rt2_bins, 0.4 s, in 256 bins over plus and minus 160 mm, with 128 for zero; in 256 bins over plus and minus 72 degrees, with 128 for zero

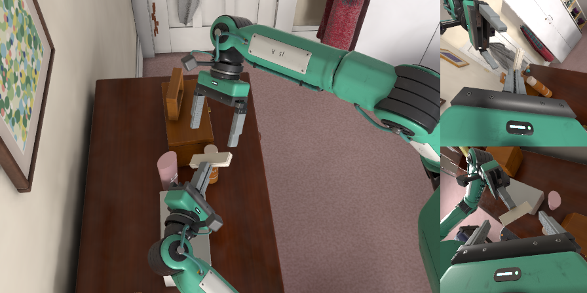R 627 -276 1438, 21 58 -79, 65 -68 -33, 110. L 647 -218 1379, -34 -94 0, -47 17 -86, 3. Camera 645 340 2246, -3 -58 -81, -100 4 1

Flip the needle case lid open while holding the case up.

0 127 128 129 131 173 70 0 127 128 128 155 193 137 254
